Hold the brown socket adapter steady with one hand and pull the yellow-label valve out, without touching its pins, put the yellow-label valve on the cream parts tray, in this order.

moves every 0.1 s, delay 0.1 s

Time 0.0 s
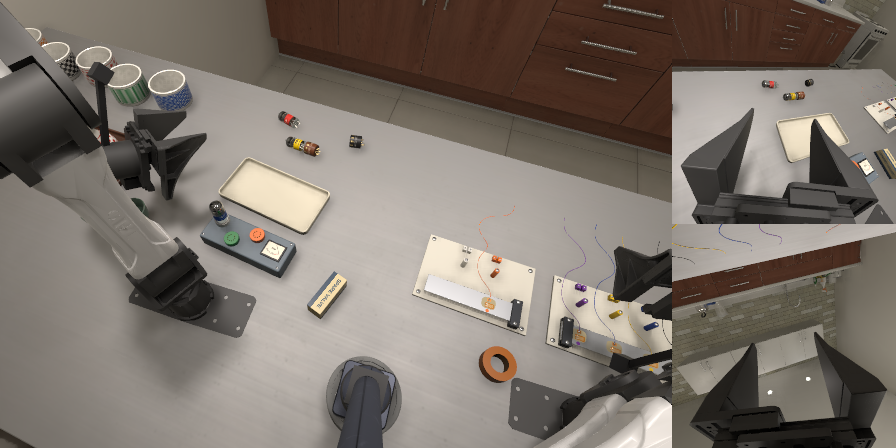C559 R607619312513516598401497514075 L446620368576540551560487421075

hold
L502501501500501502500
L504502502500503504495
L509504504500506509500
L513508507500510515496
L516511510500512520500
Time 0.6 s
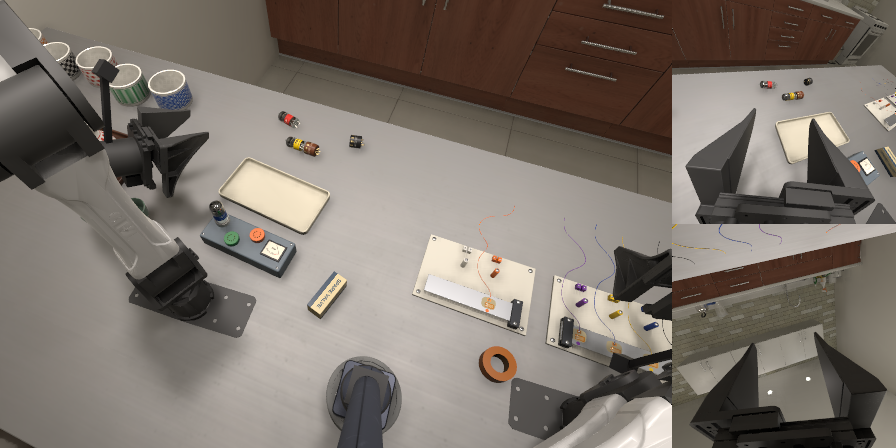C559 R607619312513516598401497514075 L448620368577543547556490418066

L515513512499513524496
L515514513499513525500
L514515514499513527497
L514515513499513527500
L515515513499513527496
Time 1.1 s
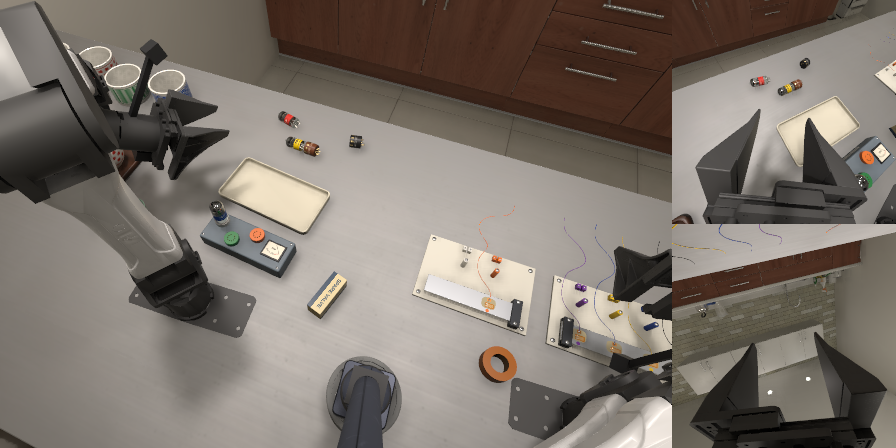C559 R607619312513516598401497514075 L456622372571563533539505408059

L515515513499513527500
L514514513499513527496
L514514513499513528500
L513514513499512528497
L513514513499512528500
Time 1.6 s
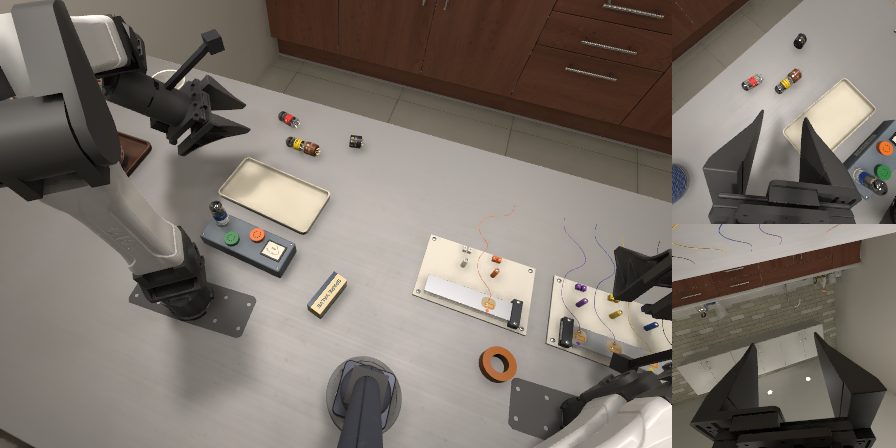C559 R607619312513516598401497514075 L465625377555581520516513402048

L512515513499512528497
L512515512499512528500
L512515511499513528500
L511515510499513528500
L510515510499513528500
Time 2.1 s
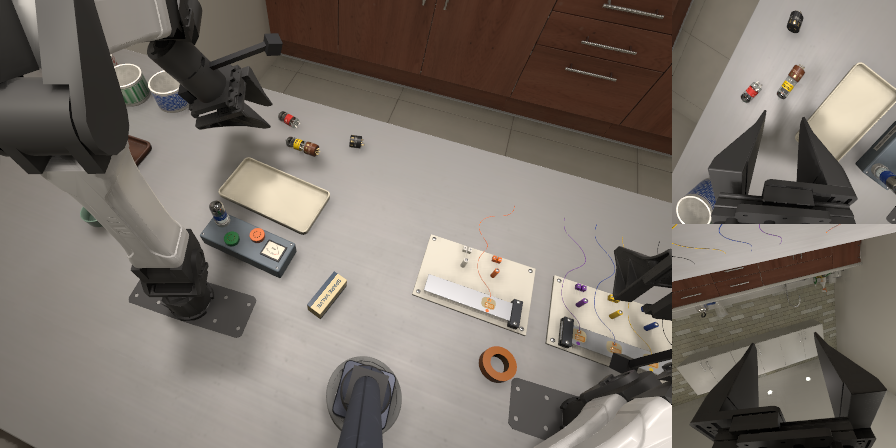C559 R607619312513516598401497514075 L473629382532594513492516402045

L509515509499513528500
L509515508499513529500
L507516508499513529500
L504517507499513529500
L501518506500512527500
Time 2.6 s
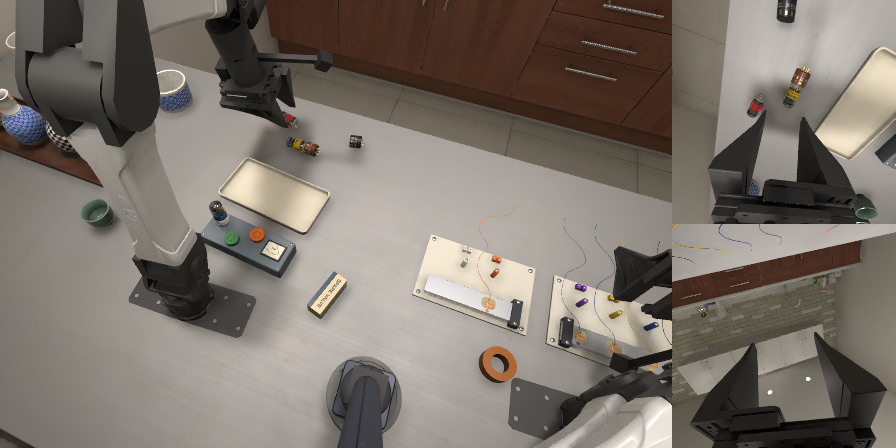C559 R607619312513516598401497514075 L480633387505599509469510405045

L497518504500511524500
L494515502500509520500
L492511502500507515500
L493507501500505511500
L494504500
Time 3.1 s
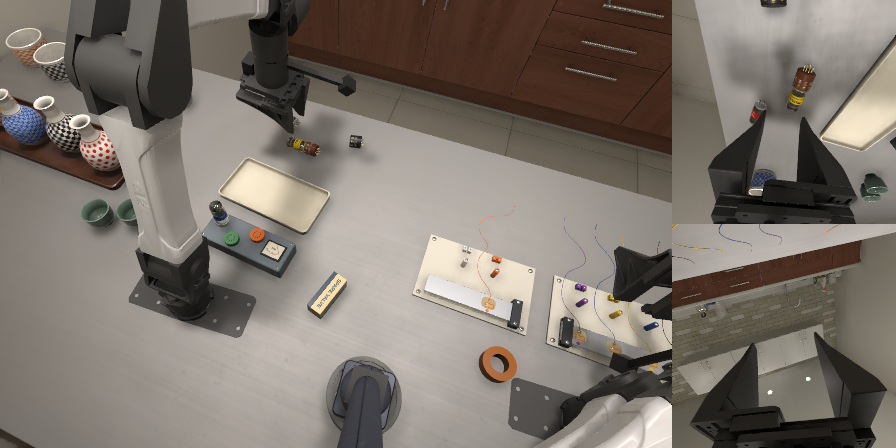C559 R607619312513516598401497514075 L480638388485598510458502409045

hold
hold
hold
L498501499499502502500
hold
hold
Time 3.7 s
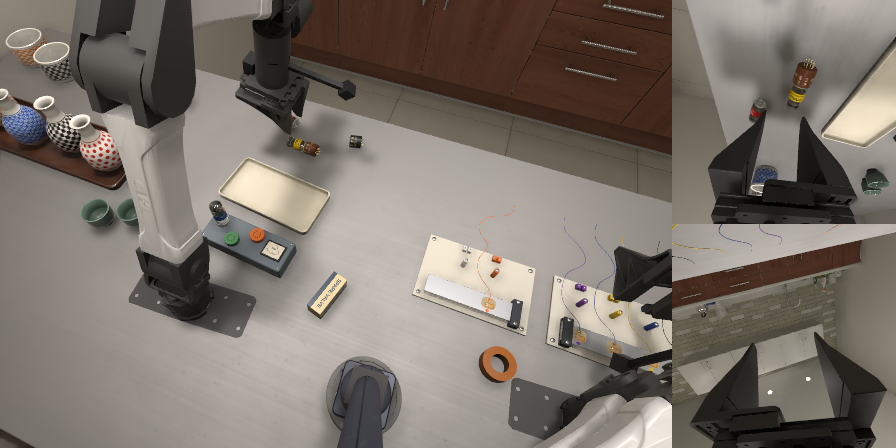C559 R607619312513516598401497514075 L480639388482598510457501410045

L498502498
L497505497499501502495
L496510496
L496517494500502501494
L496521495
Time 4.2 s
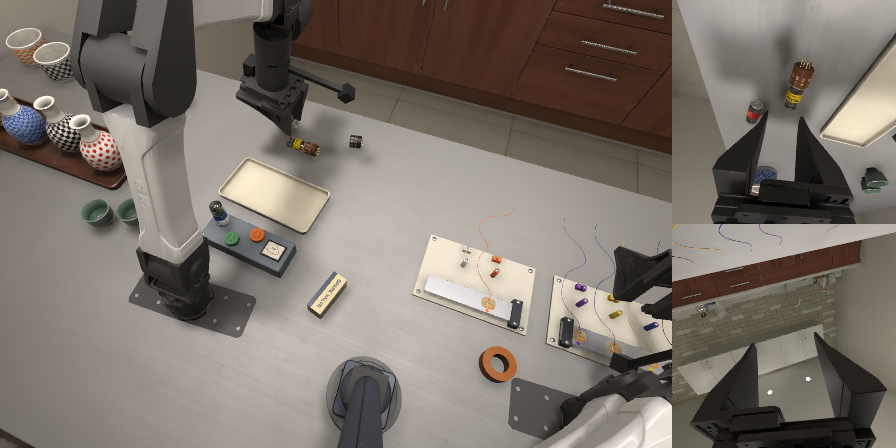C559 R607619312513516598401497514075 L479641386481598508457499410037

L497523497
L498521501
L500519504503502499500
L500515506
L501512506
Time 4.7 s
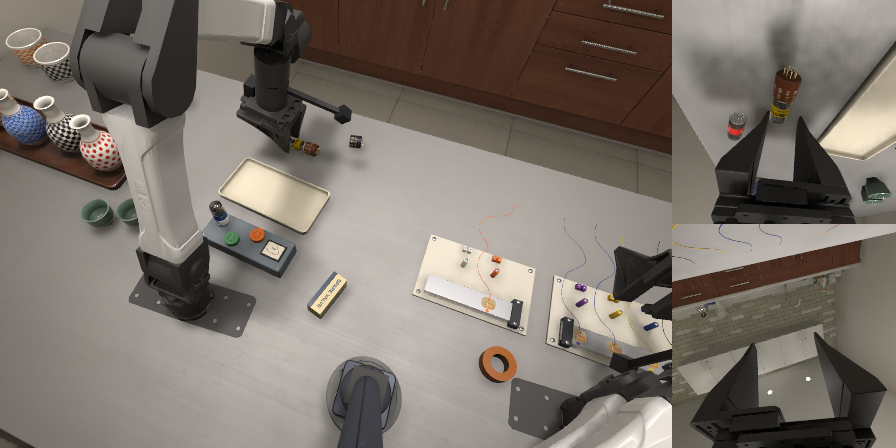C559 R607619312513516598401497514075 L478649384481598508456498410037

L501509505
L501506504502502500500
hold
L500503503502501500482
hold
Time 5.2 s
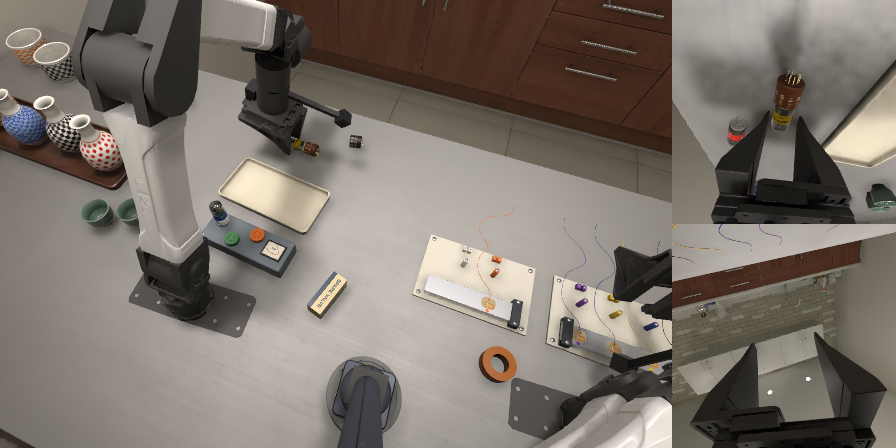C559 R607619312513516598401497514075 L477651383480598507455497411024

hold
L502502509503500499495
hold
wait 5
R497501505498498502500 L504498508505501498500
R494501511496496503500 L508493508507502497500
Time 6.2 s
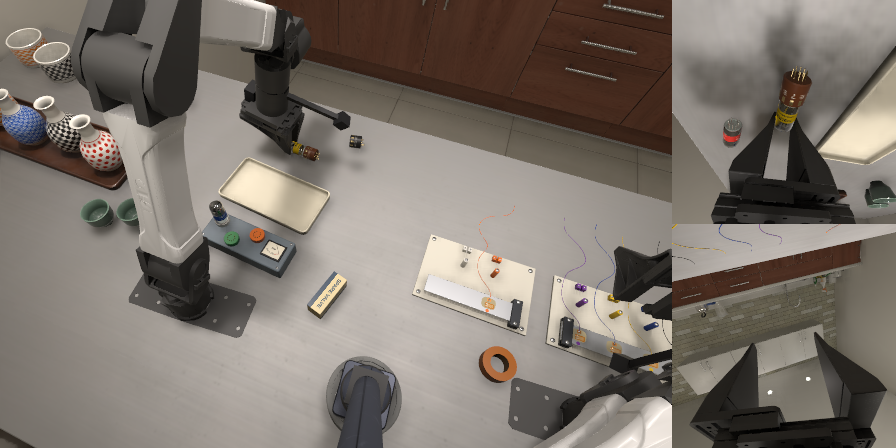C559 R607619312512516598401497513075 L477651383480598507454497411021

R489502522493492506500 L516484509510504494500
R488500531491491508497 L524476509512506491500
R489499538489490509500 L532472506513508489500
R491496542489490509500 L538473504513509488500
R492494545490490508500 L542477504513510488500
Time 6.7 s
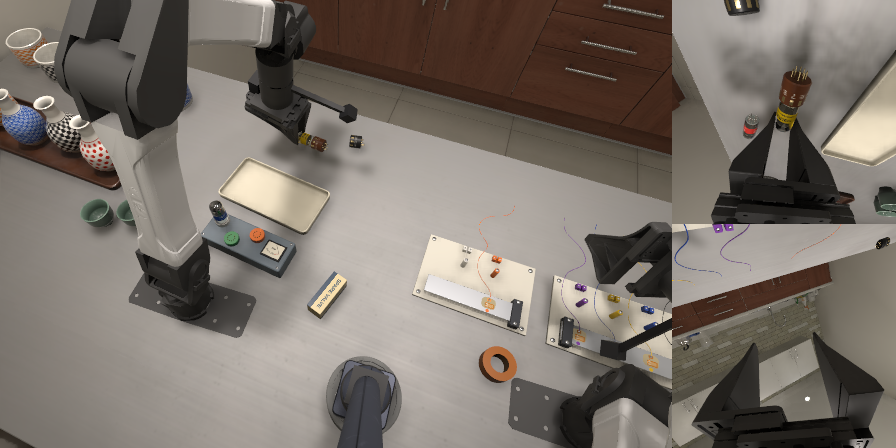C559 R598622322490532594402483495072 L485643385489597520449512415021

R490495546490489509500 L545481506513510487500
R487495547490488509500 L547482508514510487500
R484494548490487510496 L549482509514510486500
R481495549489486511500 L551483510515509486500
R479497548489485512500 L551484510515509486500
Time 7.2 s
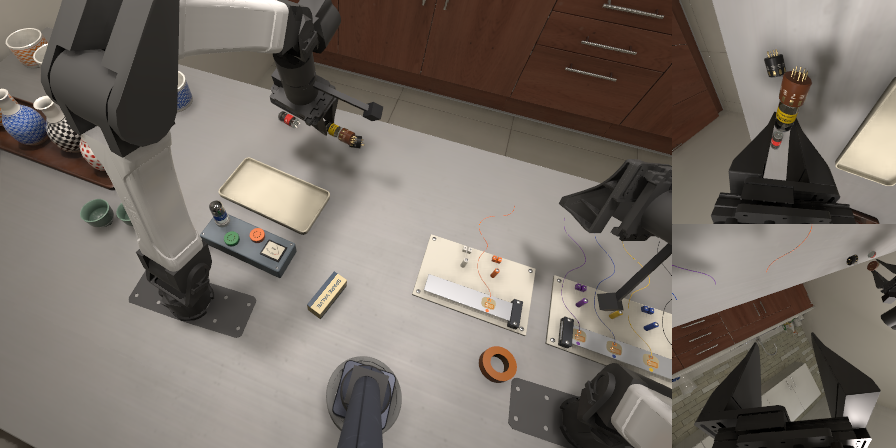C559 R592621338469545584407469482068 L500637386505594535442531425021

R476499546488484513500 L551485509515509486500
R473500543487483515500 L551484509515508485500
R471502540485482516500 L552483510515508485500
R470504537484482516497 L553482511516508484500
R469504534483481517500 L555482511516508484500
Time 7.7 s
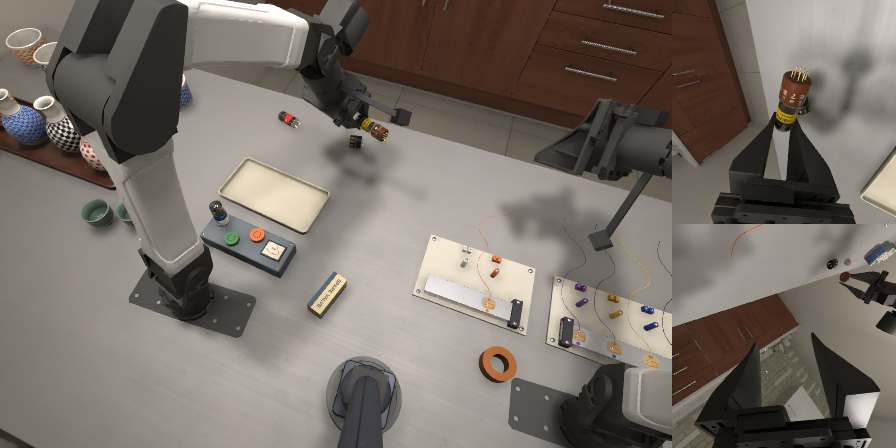C559 R584621358447550569417453470067 L516634387521586547439549438021

R469504531482481517500 L556484510515508484500
R469503528482481517500 L557486509515508485500
R467504525481480517500 L557486509515508485500
R467504523481480517500 L556485510515508484500
R466505521481480516500 L554483511515508484500
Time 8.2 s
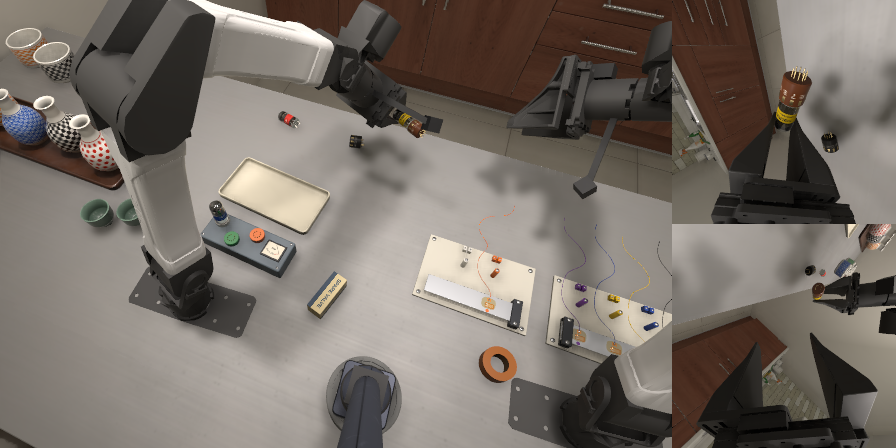C559 R574622374426550546433435463065 L535632388537574556440565453021

R469504515481482515500 L550482512515508485500
R472502508483484514500 L544481511514507487500
R477500500485488512500 L535483510512506489500
R482499494487491509500 L526485508509505492500
R487498491490494507500 L518488506507504494500
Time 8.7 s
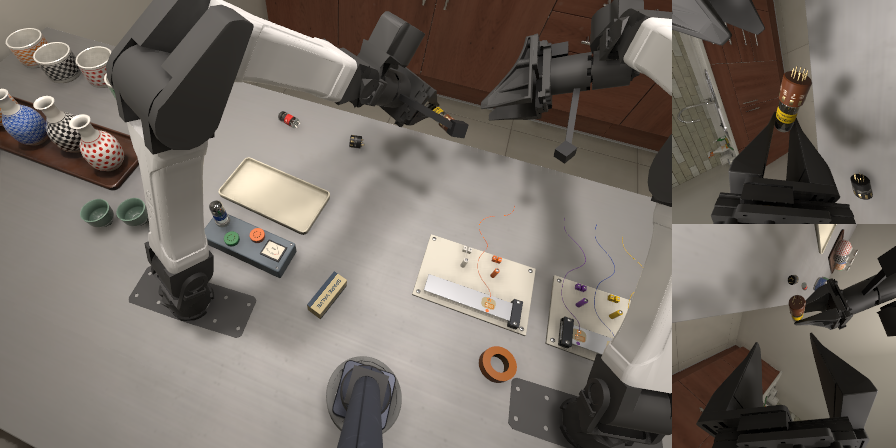C559 R565623383414545525449423463065 L548629391550561561446577466021

hold
hold
L506495501
L505496501
hold
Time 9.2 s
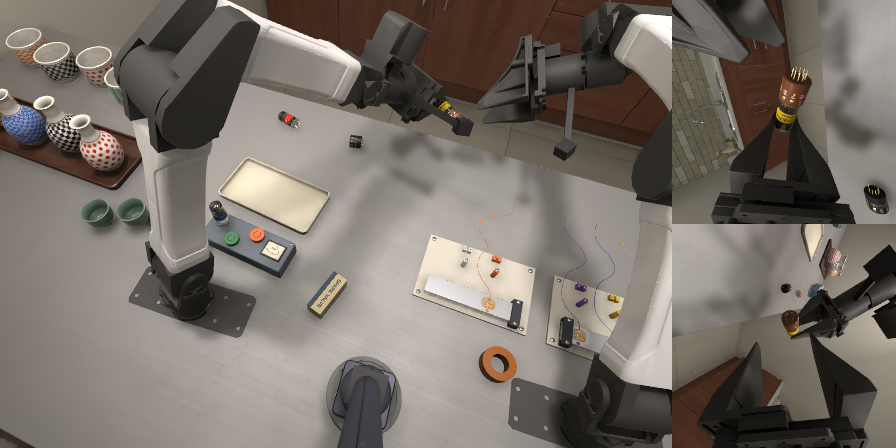C559 R563623381413544520452419466065 L550627392552558562447579470021

hold
R494501498499499501496
R489503498499499501483
R480507497499498500500
R473509498499499499500
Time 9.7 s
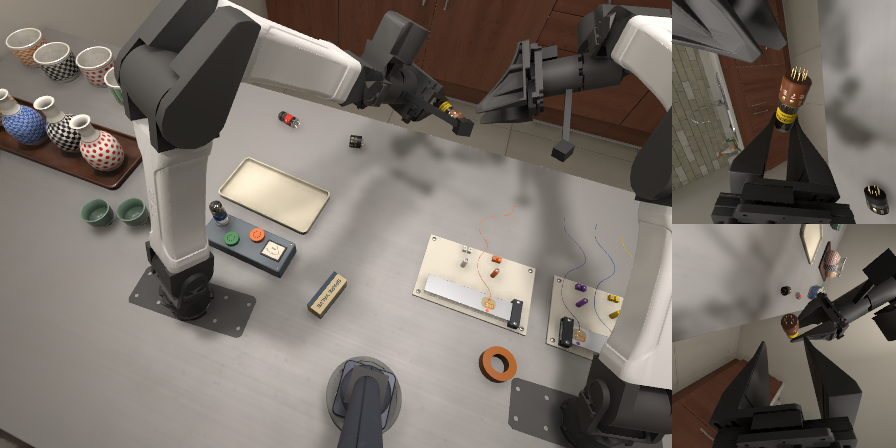C559 R561624380412544518452418467048 L550627392552558563447580470021

R472508501
R475508505501500498500
R482507508
R488505508502501497460
R494503506501501498460
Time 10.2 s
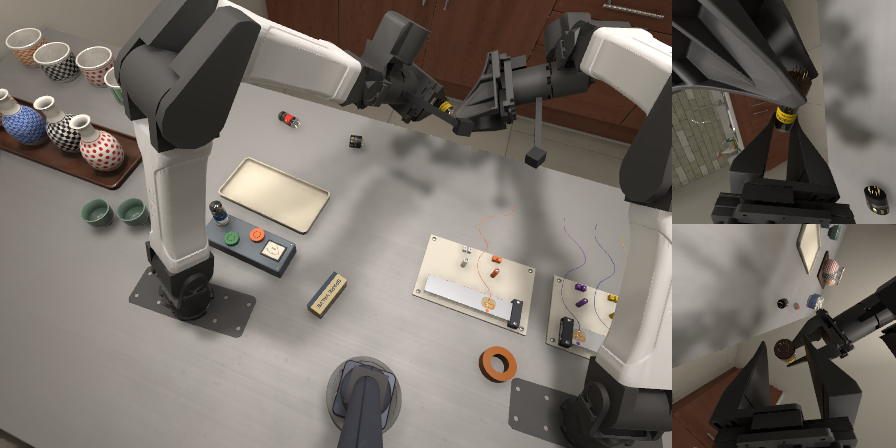C559 R552627379412545515453418467044 L550627392552558563447580470021

R498502505501501498460
R500500504501501498476
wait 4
R502502497496502498500 L496495513504496500500
R503503490491502498500 L488492526507490501500
R504504484487502498500 L482490536510485502500
R504504478483502498500 L477488543512481503500
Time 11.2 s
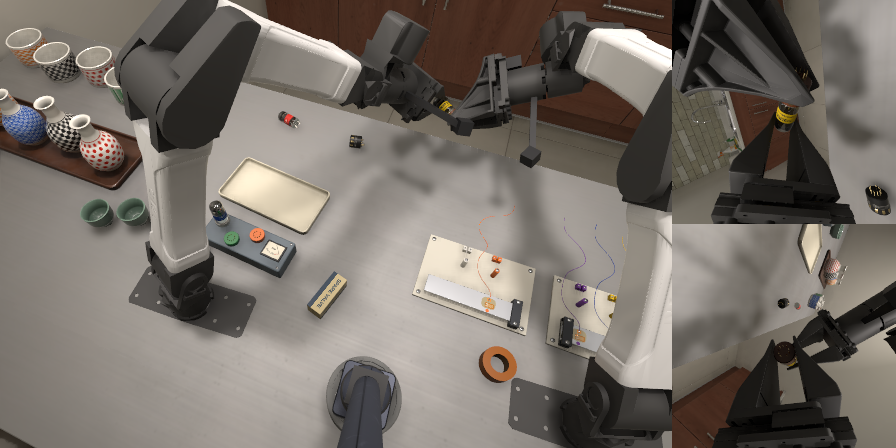C559 R551628379412545515452418468024 L549627393551558564448580470021

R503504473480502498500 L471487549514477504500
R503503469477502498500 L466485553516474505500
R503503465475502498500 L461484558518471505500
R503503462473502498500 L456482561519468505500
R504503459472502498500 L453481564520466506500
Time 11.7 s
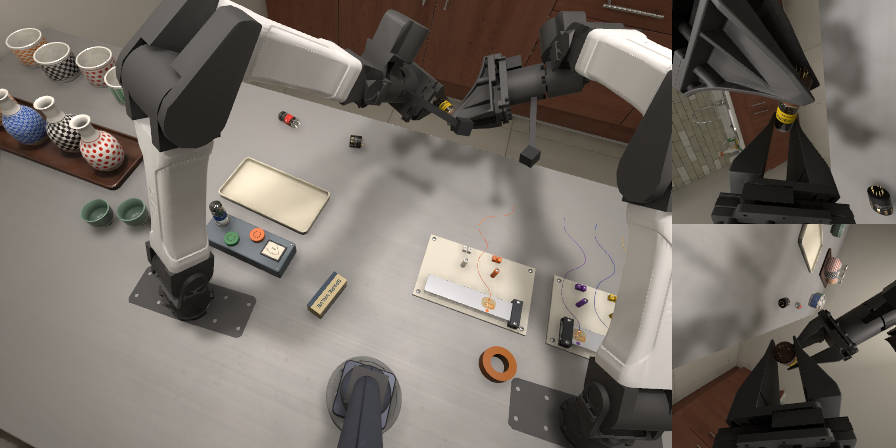C559 R551628378412546515452418470024 L548627395549558565447579470021

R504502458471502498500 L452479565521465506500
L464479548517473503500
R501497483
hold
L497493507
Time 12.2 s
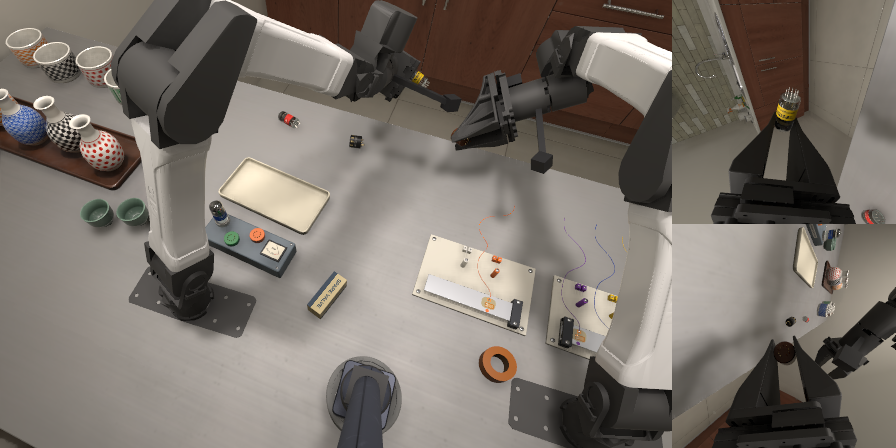C559 R552629369413550505450414490024 L536623410524548584450581468021

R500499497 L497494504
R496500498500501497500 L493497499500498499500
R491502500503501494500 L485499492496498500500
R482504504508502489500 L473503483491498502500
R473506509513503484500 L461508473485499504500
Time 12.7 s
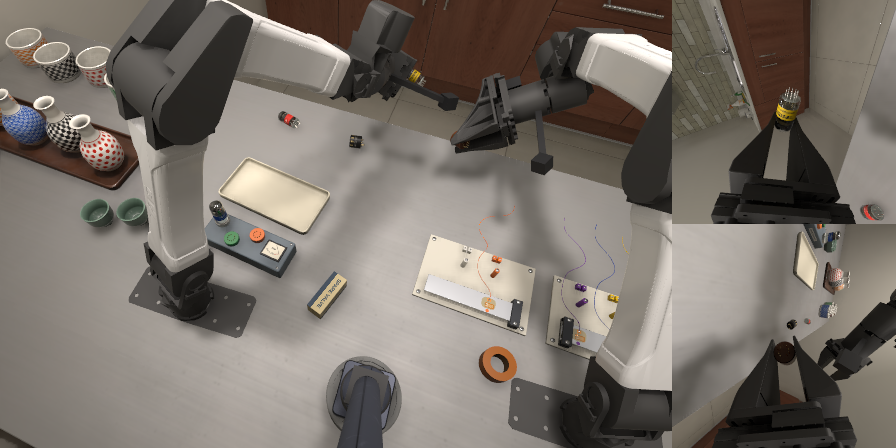C559 R550629366415552504448415490024 L532622409522548585451581467021

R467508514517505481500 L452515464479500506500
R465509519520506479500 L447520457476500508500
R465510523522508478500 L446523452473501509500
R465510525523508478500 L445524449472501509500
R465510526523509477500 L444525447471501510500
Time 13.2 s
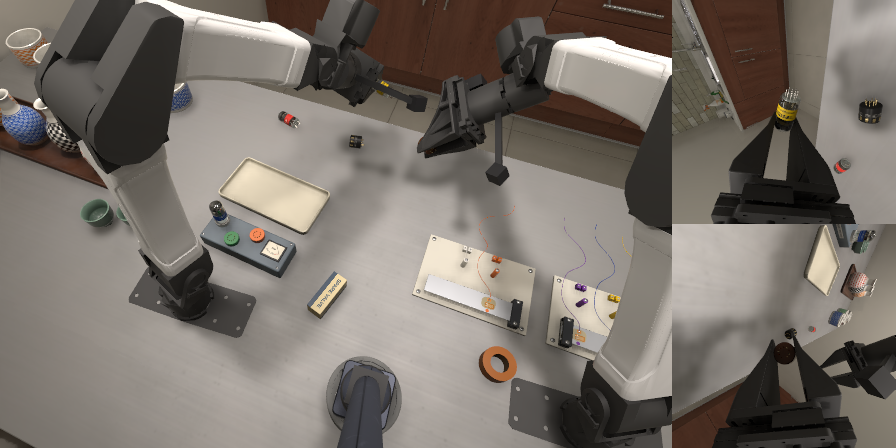C559 R535632366427567516431431476024 L515625398518566573447569450021

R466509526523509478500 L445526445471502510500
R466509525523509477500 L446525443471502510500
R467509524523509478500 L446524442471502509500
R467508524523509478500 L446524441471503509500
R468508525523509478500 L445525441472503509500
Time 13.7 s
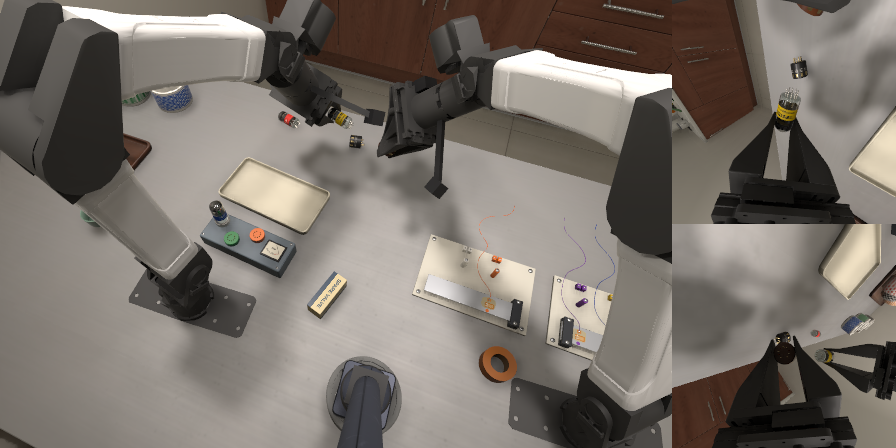C559 R519636369446576535417457465024 L496631382510585551443547433021

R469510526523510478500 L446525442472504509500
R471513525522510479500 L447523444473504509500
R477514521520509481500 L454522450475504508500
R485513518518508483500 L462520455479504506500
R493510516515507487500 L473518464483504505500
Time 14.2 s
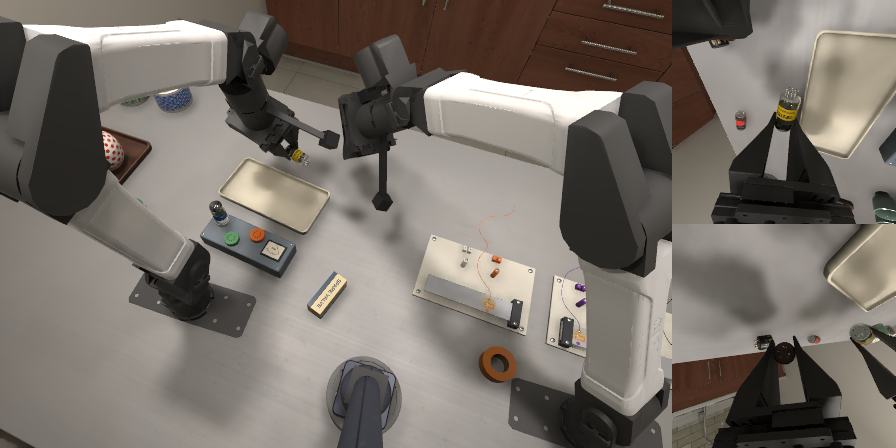C559 R507641373466576555408485463024 L478639366502597524440521423021

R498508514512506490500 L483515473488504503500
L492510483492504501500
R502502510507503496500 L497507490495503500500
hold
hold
